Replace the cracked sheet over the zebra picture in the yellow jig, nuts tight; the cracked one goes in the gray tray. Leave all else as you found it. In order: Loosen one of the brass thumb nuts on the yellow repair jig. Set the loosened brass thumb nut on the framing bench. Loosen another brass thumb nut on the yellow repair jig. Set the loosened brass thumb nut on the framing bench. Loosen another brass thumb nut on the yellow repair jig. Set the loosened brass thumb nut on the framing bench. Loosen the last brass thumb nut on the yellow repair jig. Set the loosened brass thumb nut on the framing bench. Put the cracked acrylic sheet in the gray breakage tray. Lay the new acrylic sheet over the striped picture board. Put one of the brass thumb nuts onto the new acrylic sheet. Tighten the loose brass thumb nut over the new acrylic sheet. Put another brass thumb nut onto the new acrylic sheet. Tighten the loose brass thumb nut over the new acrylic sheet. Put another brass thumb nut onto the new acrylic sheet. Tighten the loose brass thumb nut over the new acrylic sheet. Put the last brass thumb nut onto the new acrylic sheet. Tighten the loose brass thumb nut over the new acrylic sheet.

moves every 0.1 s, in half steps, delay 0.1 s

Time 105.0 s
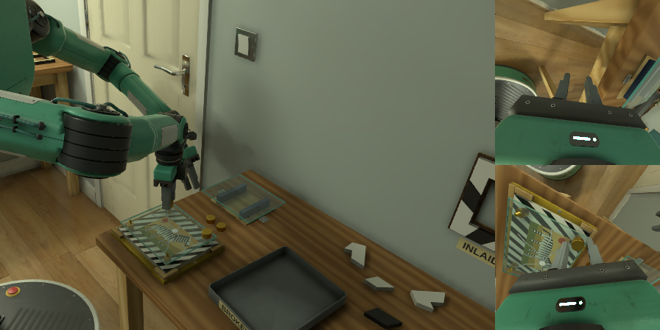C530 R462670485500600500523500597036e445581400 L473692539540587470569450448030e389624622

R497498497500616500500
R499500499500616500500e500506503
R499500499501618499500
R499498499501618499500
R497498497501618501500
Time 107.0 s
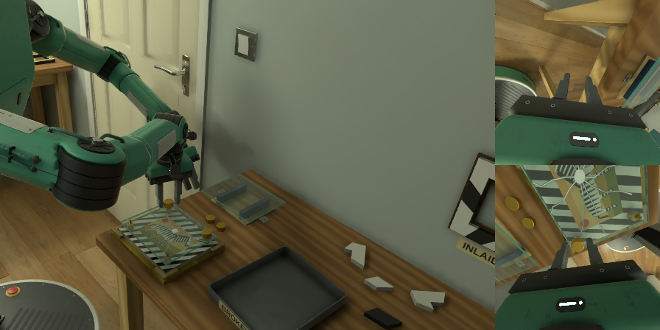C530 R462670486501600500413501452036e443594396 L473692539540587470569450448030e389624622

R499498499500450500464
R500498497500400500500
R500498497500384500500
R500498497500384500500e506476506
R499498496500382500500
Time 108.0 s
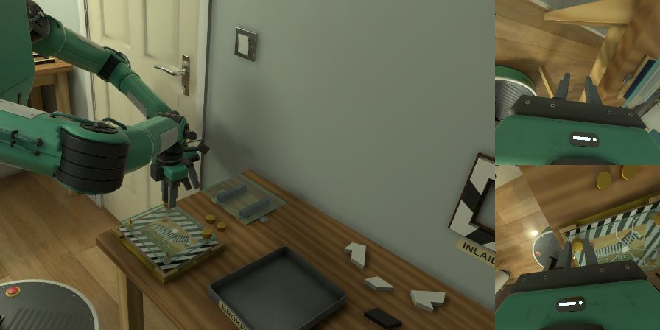C530 R462670486500600500568500426024e444587398 L473692539540587470569450448030e389624622

R499498496499382499500
R500498494499384499500e503484506
R500498494499384499500
R500498494499382499500
R502498496499384499500
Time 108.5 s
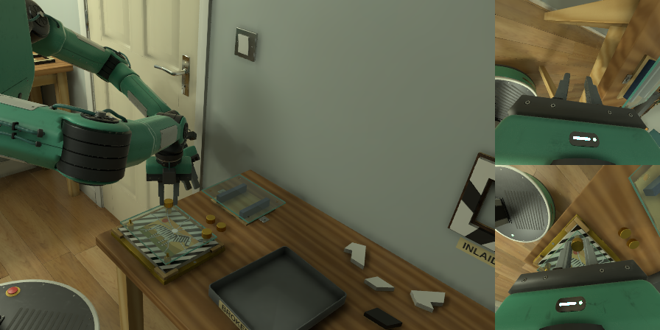C530 R461670486500600500596500529024e445584399 L473692539540587470569450448030e389624622

R502498496499384499500
R502498496499382499500
R502498496499382499500e501488504
R502498496501384499500
R500498497500384497500
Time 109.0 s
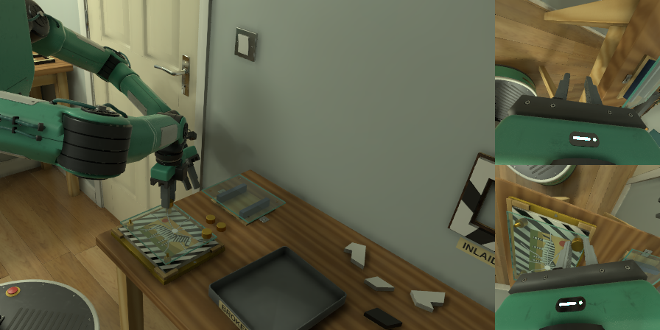C530 R461670486500600500517500599024e445582400 L473692539540587470569450448030e389624622

R500498497500384497500
R500498497500384500500
R500496497500382500500e501490504
R499496499499390499500
R499492499499432499500
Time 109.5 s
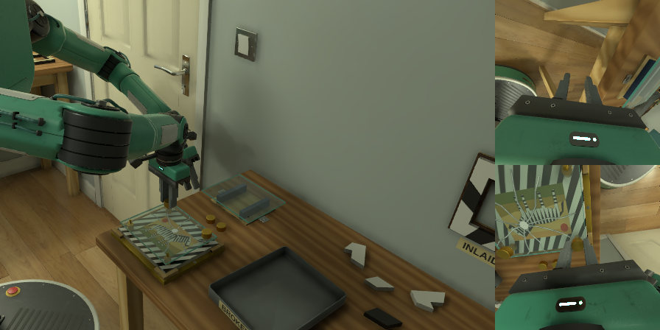C530 R461670485500600500420500560023e445580400 L473692539540587470569450448030e389624622

R499490499
R499492499
hold
hold
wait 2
R499484499
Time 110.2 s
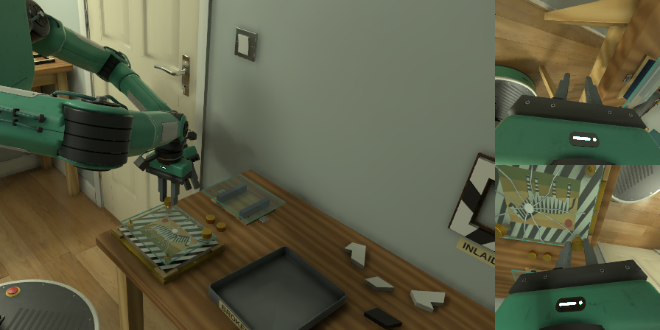C530 R462669485500600500410500543023e445578400 L473692539540587470569450448030e389624622

R499470499503502500500
R503464503511514497500
R511464509524530496500
R519464515537552498500
R526464519548568501500
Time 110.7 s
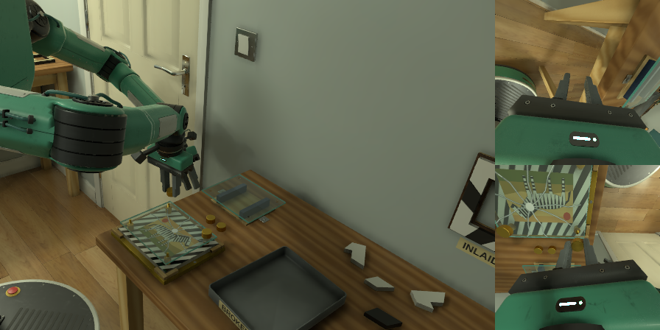C530 R464661487503599512418496557023e444576395 L473692539540587470569450448030e389624622

R531472521549578508500
R535482519545584515500
R538498519532588525500
R538512516518590533500e502526514
R535524514499588537500
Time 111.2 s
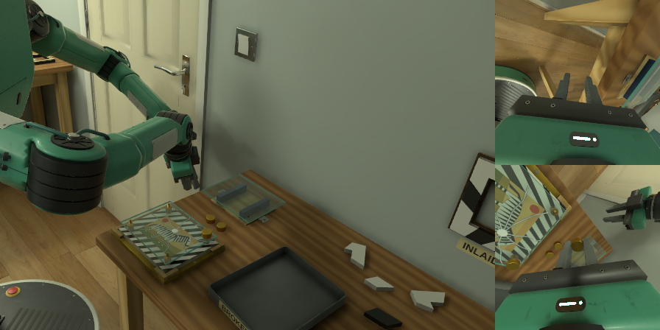C530 R473657493512590541484461590024e440585382 L473692539540587470569450448030e389624622

R532536508482586539500
R528548504469580535500
R523556501461572529500
R514552498463556522500
R509548497470538515500
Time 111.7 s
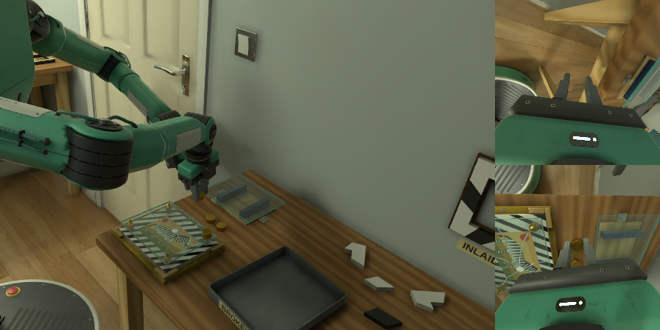C530 R482670495504599511560489579024e445588403 L473692539540587470569450448030e389624622

R504546496484520507500
R500546497
R499534496
R497520497500500500500
R499508499
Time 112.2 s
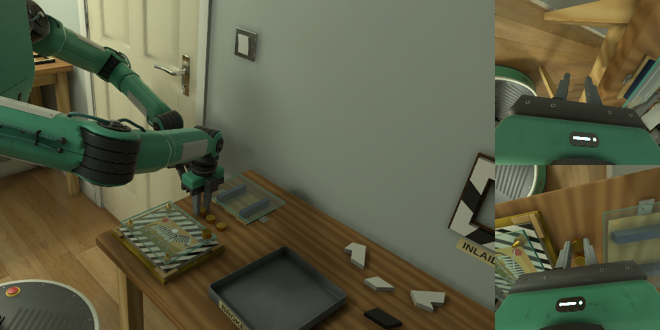C530 R483681494500600500571500571023e445594414 L473692539540587470569450448030e389624622

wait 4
R499498499
hold
hold
hold
R497498497500500500514
hold
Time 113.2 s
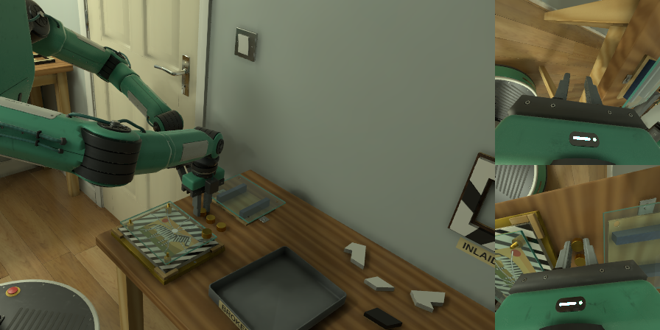C530 R483682494500600500571500571023e445595415 L473692539540587470569450448030e389624622

hold
hold
R497490500
R497472500501502499500
R499458499506512500500
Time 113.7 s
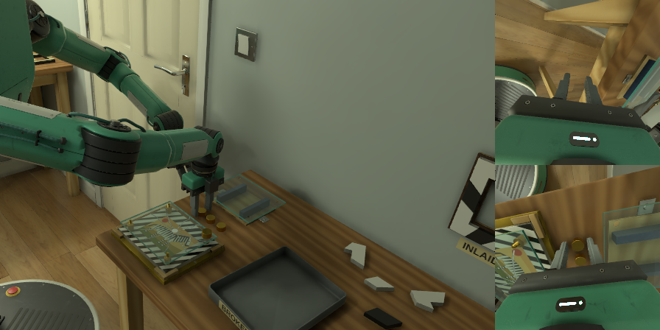C530 R483680494500600500571500571037e445594415 L473692539540587470569450448030e389624622

R500456492514532500500
R502458487523556501500
R505458482530576502500
R506454480534588504500
R506458478535594508500
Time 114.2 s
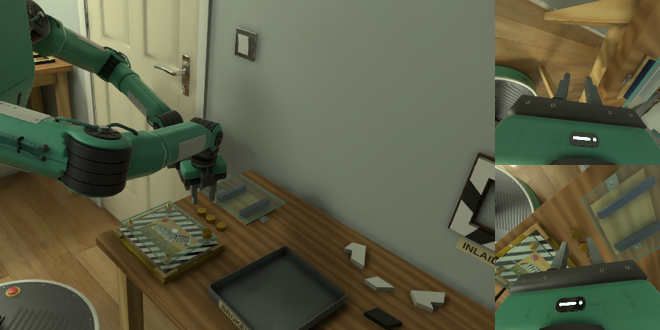C530 R484669492504598518595491528037e444591401 L473692539540587470569450448030e389624622

R506462475534596515500
R505468473532594522500
R505472473532592528500
R506476472530592532500
R505478470526594536500
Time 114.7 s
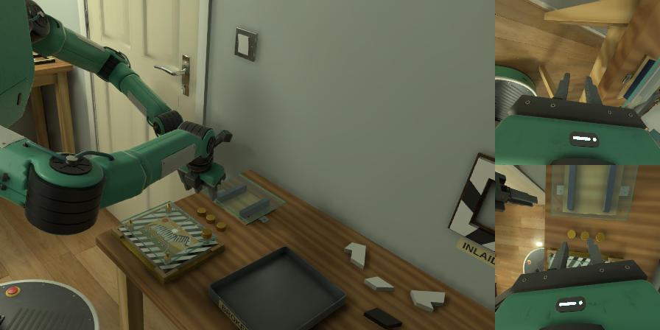C530 R486660485513591540581513443037e438594382 L473692539540587470569450448030e389624622

R504480469523592539500e484504466
R504484469520590542500
R502488468514590544500
R502492465510592546500
R504494463506592544500
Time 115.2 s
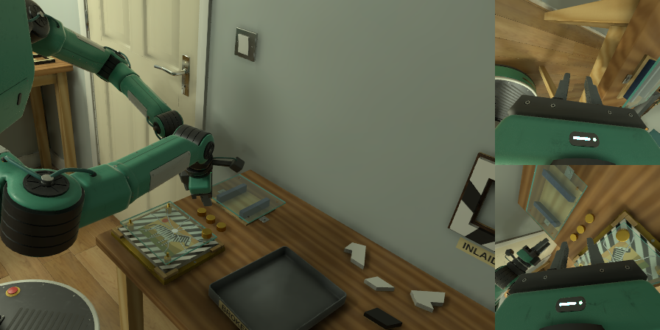C530 R488656477516589543499544410037e434596372 L473692539540587470569450448030e389624622

R504500463500592544500
R504502463496592542500
R501506463491594539500e511486514
R500512462484594535500
R501516460478594532500
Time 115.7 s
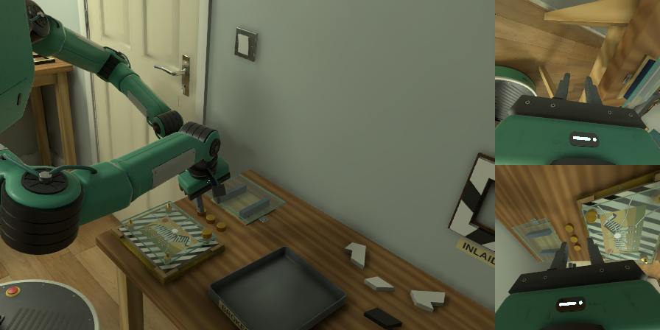C530 R489657467512596527417525450037e434594372 L473692539540587470569450448030e389624622

R501520463477588528500
R499520467477576522500
R496520476481556515500
R496520484487534510500
R496524493494516506500
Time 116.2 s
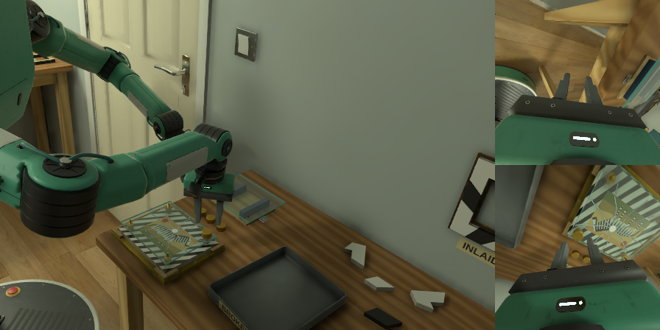C530 R489663459502600502401501513037e438593379 L473692539540587470569450448030e389624622

R499522496499506501500
hold
R499500499
hold
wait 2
R497508497
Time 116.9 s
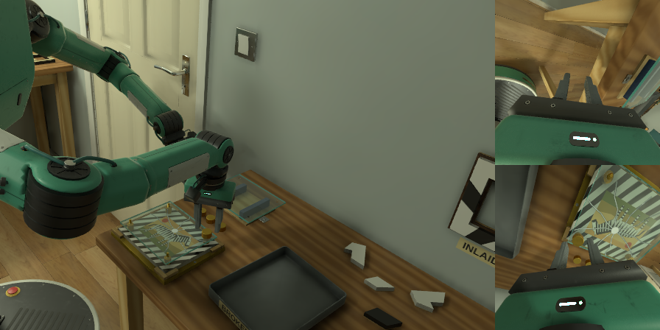C530 R489666458500600501402500518037e438595381 L473692539540587470569450448030e389624622

R494518497499500501500
R496522498
R497518500
hold
R497500497
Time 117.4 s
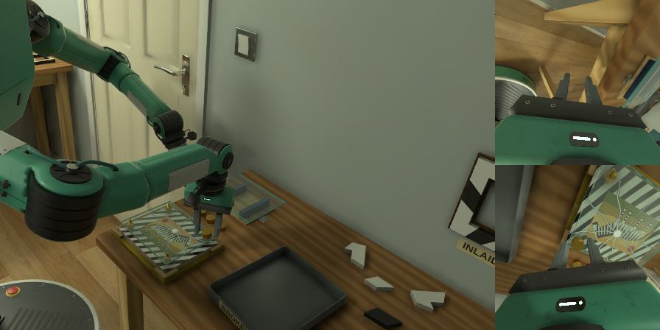C530 R489671458499600500402499518037e438597382 L473692539540587470569450448030e389624622

hold
hold
R499498499501452499462
R499498499501404499500
R499498499500388500500e506484506
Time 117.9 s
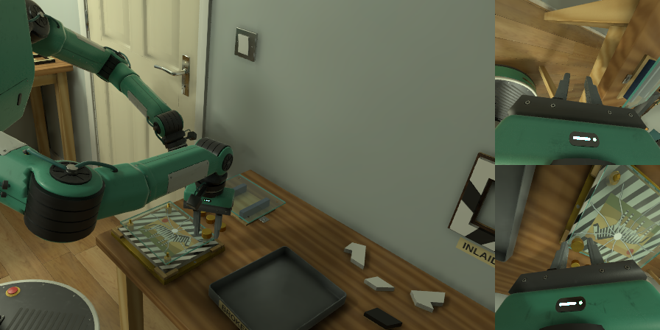C530 R489671458500600500400500503032e438597382 L473692539540587470569450448030e389624622

R499498499500388500500
R497498500500386500500
R497498500500386500500
R497498497501384499500
R497498497501386499500
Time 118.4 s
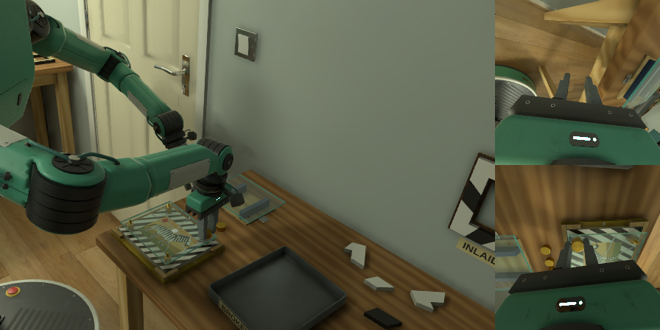C530 R489671458500600500449499414024e439594382 L473692539540587470569450448030e389624622

R497498497500386500500
R499498499500386500500
R499498499501386499500e503488503
R499498499501386499500
R497498497500386500500
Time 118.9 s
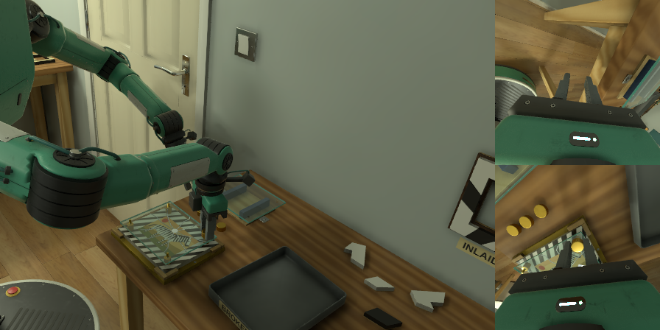C530 R489671458500600500552500415024e439591383 L473692539540587470569450448030e389624622

R499498499500386500500
R499498499500386500500
R499498499500386500500
R499498499500386500500
R499498499500386500500
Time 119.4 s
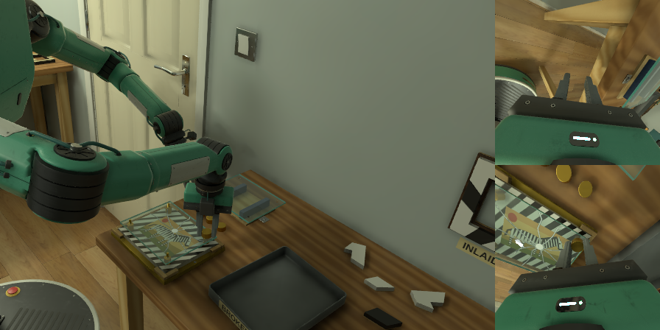C530 R489671458500600500600500507024e440590383 L473692539540587470569450448030e389624622

R499498499500384500500
R499498499500386500500
R499498499500386500500e504490507
R499498499500386500500
R499498499500386500500
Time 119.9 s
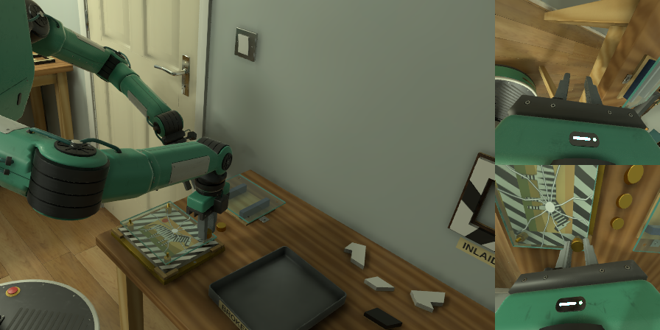C530 R489671458500600500541500591024e440588383 L473692539540587470569450448030e389624622

R499496499500386500500
R499496499500386500500
R499496499500394500500
R499496499500434500500
hold
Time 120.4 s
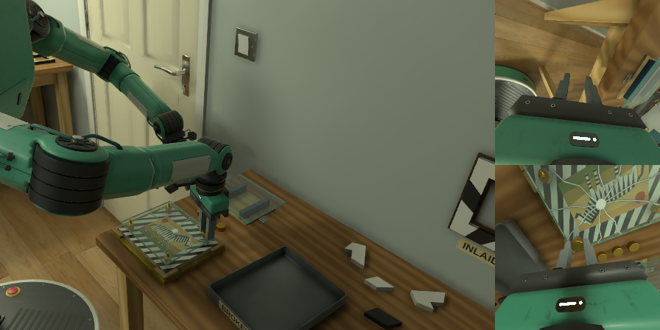C530 R489671458500600500441500580024e440587383 L473692539540587470569450448030e389624622

hold
hold
R499498499500550500512
R499498499500598500500
R496498498500616500500
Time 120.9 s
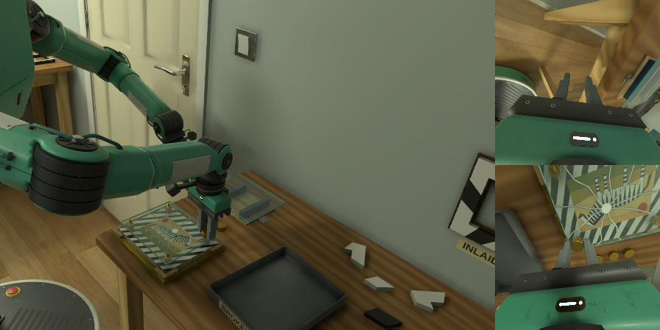C530 R489671458500600499444501583035e440587383 L473692539540587470569450448030e389624622

R497498497500616500500e501502504
R497498497500616500500
R499498499500618500500
R499500499500618500500
R499500499501616499500
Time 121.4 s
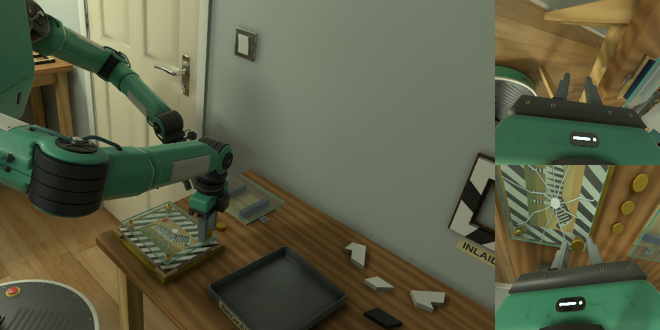C530 R489671458500600499549501587036e440588383 L473692539540587470569450448030e389624622

R497498497501618499500
R497498497500618500500
R497498500500618500500e503502506
R497498500500618500500
R499496499500616500500
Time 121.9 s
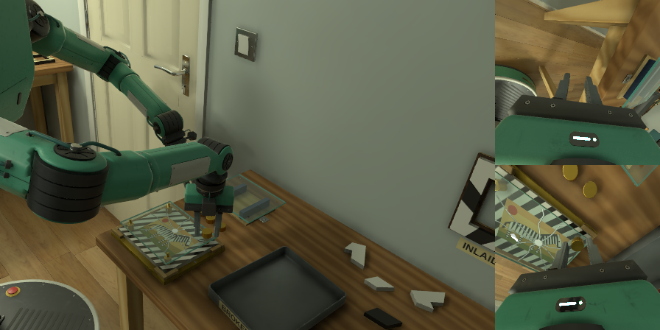C530 R489671458500600500600500494036e440589383 L473692539540587470569450448030e389624622

R499498499500616500500
R497500497500618500500
R497500497500618500500
R499498499500616500500
R497498500500616500500
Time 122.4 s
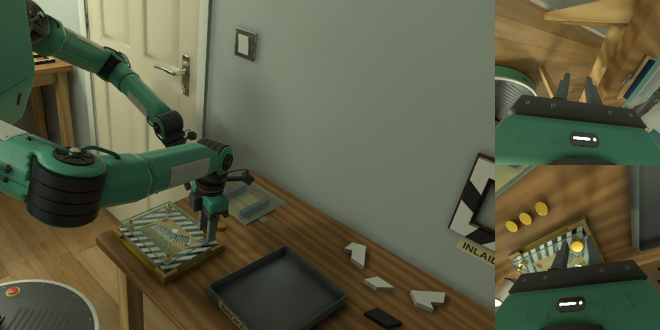C530 R489671458500600500539500408036e439591382 L473692539540587470569450448030e389624622

R497498500499618499500
R499498499500618500500
R499498499500616500500
R497498497499618501500e499504501
R496498498500618500500
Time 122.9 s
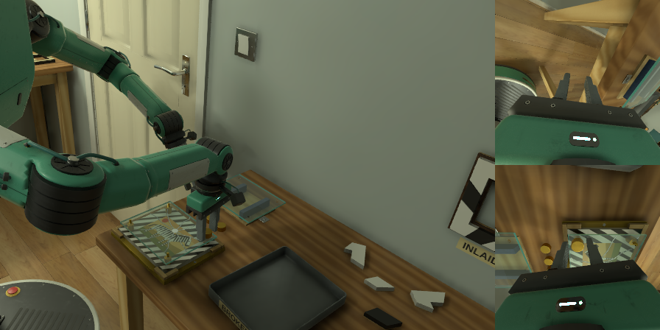C530 R489671458500600500435500424036e438594382 L473692539540587470569450448030e389624622

R497498500500608500500
R497498500500566500500
R499498499500524500500
hold
hold
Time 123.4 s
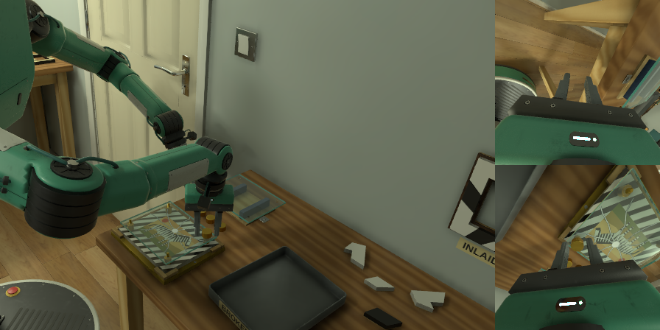C530 R489671458500600500401500489036e438596382 L473692539540587470569450448030e389624622

R499498499500450500464
R499498499500402500500
R499498499501384499500
R499498499501382499500
R499498499500382500500
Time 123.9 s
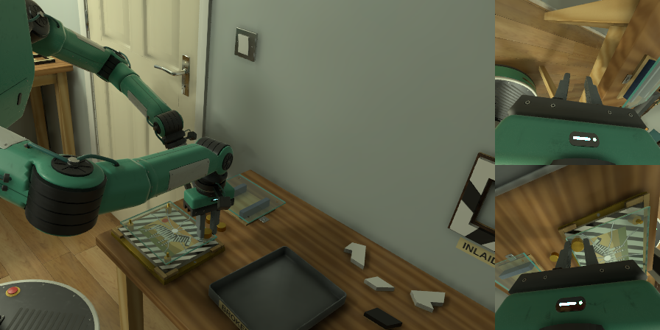C530 R489671458500600500423500436024e438595382 L473692539540587470569450448030e389624622

R499498499500382500500
R499498499501384499500e504488504
R499496499501384499500
R499496499501384499500
R499496499501382499500
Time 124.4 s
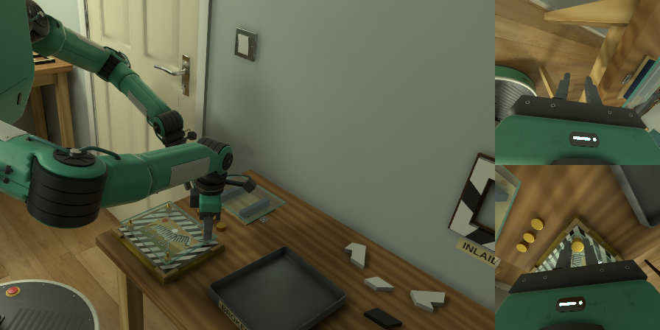C530 R489671458500600499523499403024e439591383 L473692539540587470569450448030e389624622

R499496499500382500500
R499496499500382500500
R497496497500382500500
R497496497501382501500
R497496497501384501500
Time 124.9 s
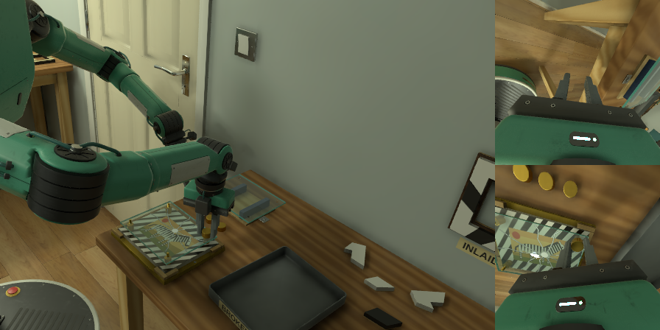C530 R489671458500600499598500479024e440590383 L473692539540587470569450448030e389624622

R497496497500384500500e503488503
R499496499500382500500
R499496499500382500500
R499496499500382500500
R497496497500384500500
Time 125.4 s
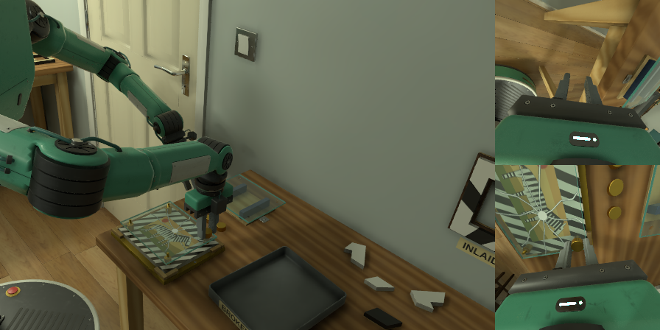C530 R489671458500600500563500578024e440588383 L473692539540587470569450448030e389624622

R497496497500384500500
R497496497500382500500
R499496499500382500500
R497496500500390500500e501494504
R497496500500432500500
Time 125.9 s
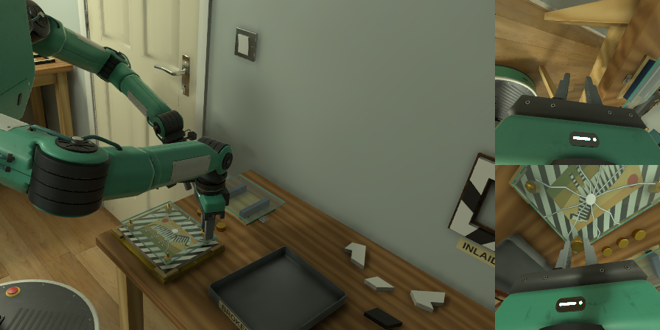C530 R489671458500600500458500591024e440587383 L473692539540587470569450448030e389624622

R497496500500476500500
hold
R497496497
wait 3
R497494497
hold
hold
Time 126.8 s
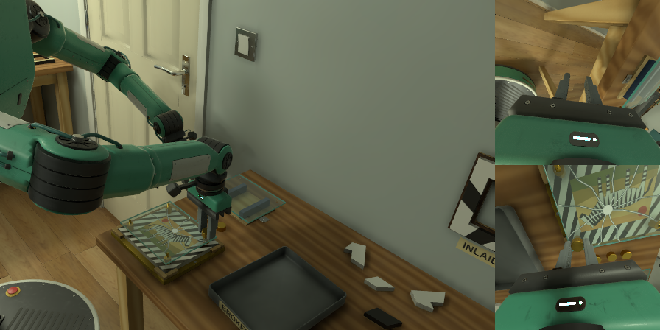C530 R489671458500600500433500574024e440586383 L473692539540587470569450448030e389624622

hold
R497496497501550501512
R497496497501598501500
R497496497500616500500
R497498500500618500500
R497500500500618500500e501502504
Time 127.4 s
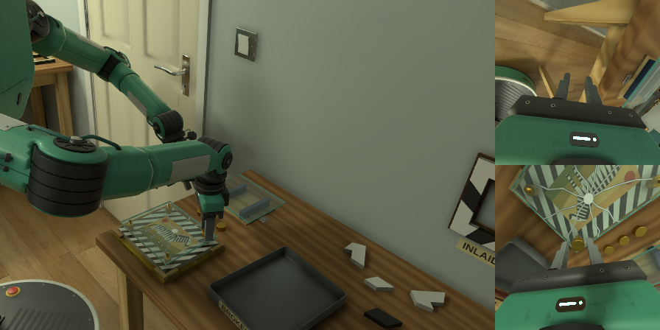C530 R489670458500600500485500599036e440587383 L473692539540587470569450448030e389624622

R497500497499618501500
R499498499500616500500
R499498499500616500500
R497498497500618500500
R497498497500616500500
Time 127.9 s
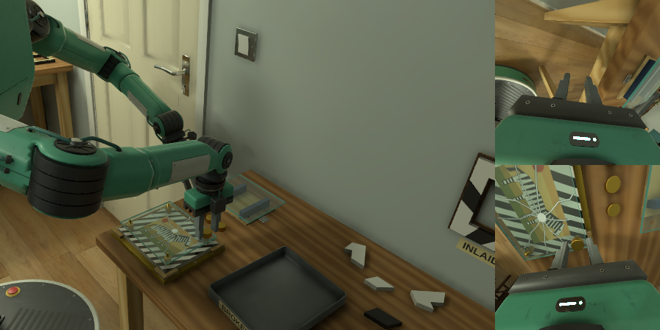C530 R489670458500600500582500557036e440588383 L473692539540587470569450448030e389624622

R499498499500618500500
R499498499500618500500
R497498500500618500500
R499498499500616500500e501504504
R499500499500616500500
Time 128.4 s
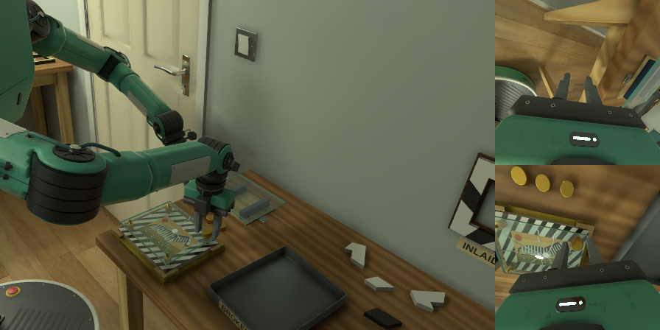C530 R489670458499600500587500451036e439590382 L473692539540587470569450448030e389624622

R499498499499618499500
R497498497500618500500
R497498500500616500500
R497500500500616500500
R499498499500618500500
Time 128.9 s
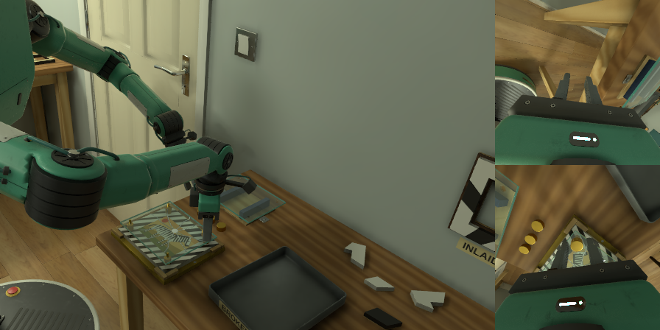C530 R489670458500600500496500400036e439592382 L473692539540587470569450448030e389624622

R497498497500618500500
R497498497499616501500e500504503
R497498500499618501500
R499498499500610500500
R499500499500568500500
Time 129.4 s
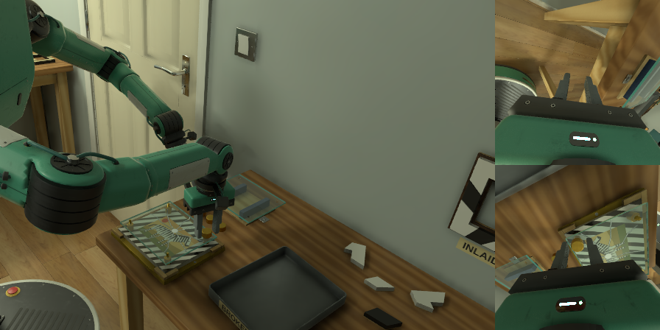C530 R489670458500600500408500460036e439594382 L473692539540587470569450448030e389624622

R499498499
hold
R496498498500500500500
hold
hold
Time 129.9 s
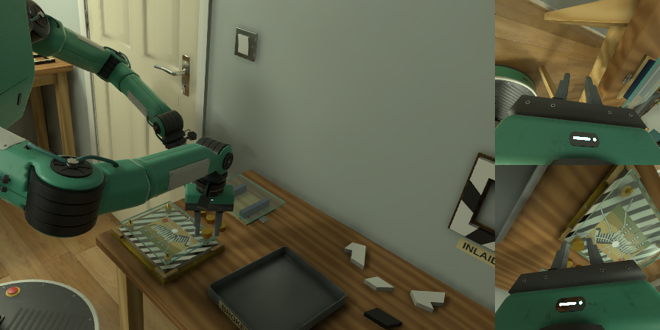C530 R489670458500600500401500489036e438595382 L473692539540587470569450448030e389624622

hold
hold
R499498499
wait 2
R499500499501450499464
R499500499501402499500
R499498499500384500500
R499498499500382500500
